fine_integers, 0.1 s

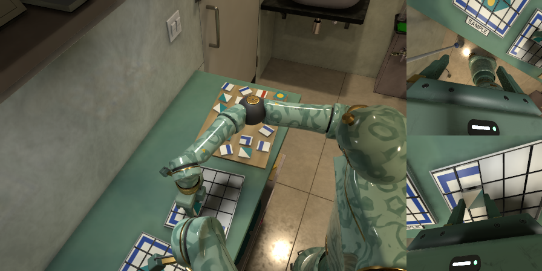R 580 -21 893, 0 0 -100, -15 -99 0, 43. L 477 250 1087, 1 0 -100, 1 -100 0, 110. Base. Camera 391 454 1801, 17 -64 -75, -98 -18 -8
58011,-2133,89284,-31317,2375,73,4304,47670,25020,108704,31394,170,169,11000,0,0,0

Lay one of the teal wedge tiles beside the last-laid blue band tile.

57938,-2076,88719,-31318,2377,70,3904,47673,25023,108706,31393,171,171,11000,5,2,-2
